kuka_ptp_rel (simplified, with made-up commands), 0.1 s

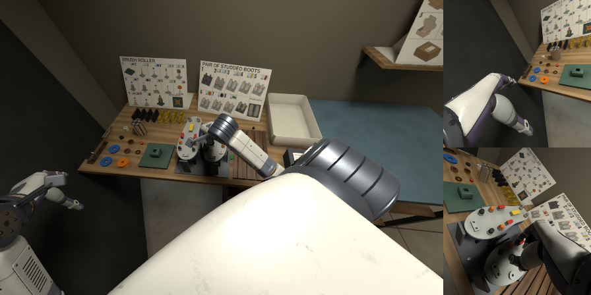R joints 3 24 -9 135 4 -98 31, 445 -255 159, 3 -4 -100, 97 -22 4, 13, tips 15 27 124, 15 67 125, 6 43 74, -10 40 66, -21 40 59. L joints 19 18 -10 135 12 -102 28, 497 198 253, 18 -9 -98, -98 -8 -18, 96, tips 15 12 123, 21 -106 124, 4 -106 125, -13 -107 122, -28 -104 102. Torso joints 818. Base. Head -40 54. Camera 106 -45 671, 45 -37 -81, -64 -77 0

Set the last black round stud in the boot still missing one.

R: PTP_REL {A1 -1.40, A2 3.27, A3 3.83, A4 -1.77, A5 5.58, A6 3.08, A7 -4.32}
L: PTP_REL {A1 -0.03, A2 0.02, A3 0.07, A4 -0.01, A5 0.06, A6 0.04, A7 -0.02}
